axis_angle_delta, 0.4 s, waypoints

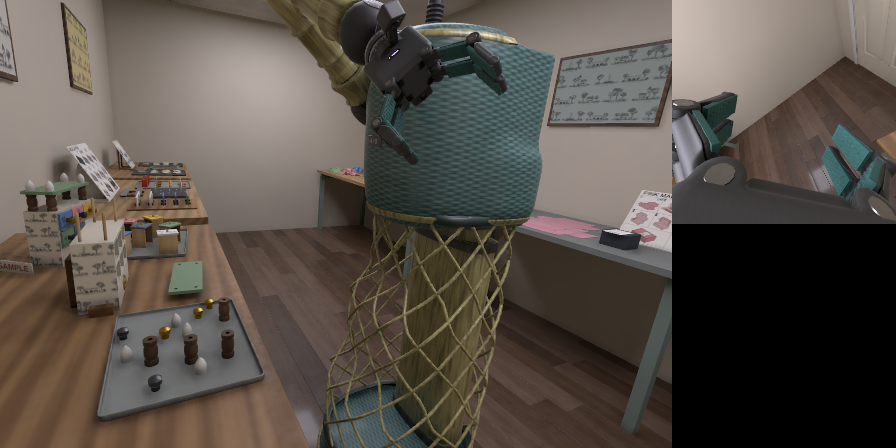R 414 488 422, -3 84 -54, 57 -43 -70, 112. Base. Camera 719 800 394, -45 -86 -25, -89 45 6

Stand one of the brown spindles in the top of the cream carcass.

position: 0.7 -3.7 0.8; rotation: 0.10 -0.37 0.92 18.0
base: 0.0 0.0 -0.1
